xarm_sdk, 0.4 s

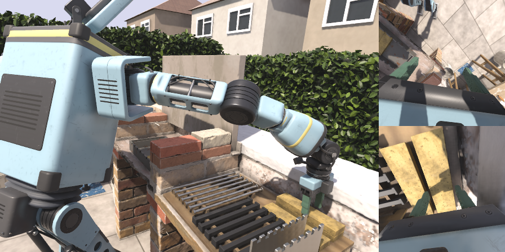R 240 -823 67, 6 -4 -100, 82 -57 7, 63. L 342 308 400, 0 0 -100, 0 100 0, 110. Base. Camera -538 -707 506, 89 39 -26, 41 -91 5
right.set_servo_cartesian([240.2, -822.9, 67.1, 176.2, 0.0, 55.5])
right.set_gripper_position(484)
left.set_servo_cartesian([342.0, 308.0, 400.0, -180.0, -0.1, -179.9])
left.set_gripper_position(850)
base.move(0.0, 0.0, 0.0)

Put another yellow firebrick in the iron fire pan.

right.set_servo_cartesian([240.1, -823.1, 58.1, 176.2, 0.0, 55.6])
left.set_servo_cartesian([341.8, 308.1, 400.1, -180.0, -0.1, -179.9])
